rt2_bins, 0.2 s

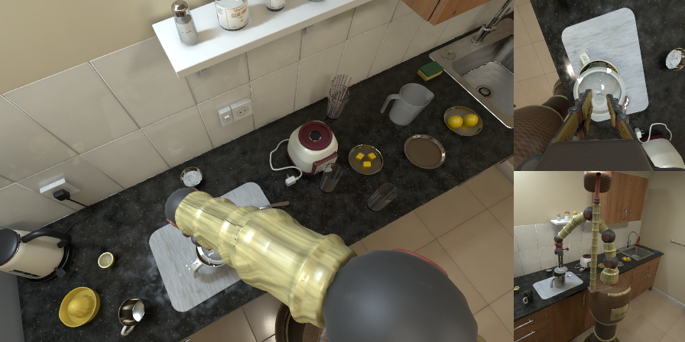R 426 356 259, 0 -1 -100, 100 3 -1, 29. Base. Camera 226 237 1062, 42 -5 -90, -23 -97 -5

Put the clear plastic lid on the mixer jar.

0 127 139 120 128 128 128 255 128 128 128
